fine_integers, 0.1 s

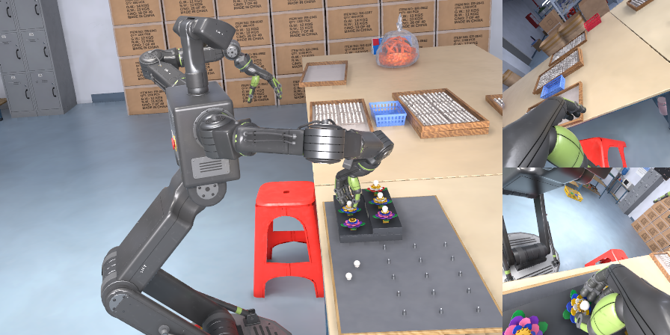R 403 -188 72, 0 -1 -100, -43 90 -1, 25, tips 14 28 124, 21 68 125, 4 68 125, -13 67 121, -28 68 109. L 314 456 253, 0 0 -100, -100 0 0, 96, tips 15 12 123, 21 -106 124, 4 -106 125, -13 -107 122, -28 -104 102. Base. Camera -153 -1725 815, 17 92 -35, 97 -21 -9
40310,-18765,7179,6889,-30621,99,2502,1445,2756,12413,2076,6759,12497,371,6757,12496,-1263,6658,12141,-2784,6849,10907,31420,45628,25343,22205,-22203,10,9600,1501,1197,12309,2112,-10564,12424,398,-10618,12530,-1257,-10691,12154,-2816,-10436,10223,0,0,0

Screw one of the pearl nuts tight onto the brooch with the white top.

40404,-18767,7230,11598,-29175,111,2441,1399,2779,12347,2069,6669,12483,368,6691,12577,-1261,6675,12138,-2782,6918,10907,31393,45611,25358,22209,-22207,-2,9600,1500,1197,12309,2112,-10564,12424,398,-10618,12530,-1257,-10691,12154,-2817,-10435,10223,-8,-6,0
